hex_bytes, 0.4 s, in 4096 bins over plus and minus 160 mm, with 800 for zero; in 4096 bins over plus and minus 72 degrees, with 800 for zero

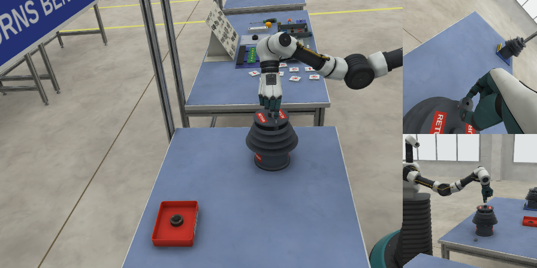R 177 676 1092, 0 100 0, -12 0 -99, 11, tips 15 28 124, 15 64 125, 7 45 63, -10 43 56, -22 42 51. Base. Camera 923, -7 56 83, 99 12 0

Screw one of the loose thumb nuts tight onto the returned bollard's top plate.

80B80989D800800800FFF800800800800800800800800800800800800800800800800800800
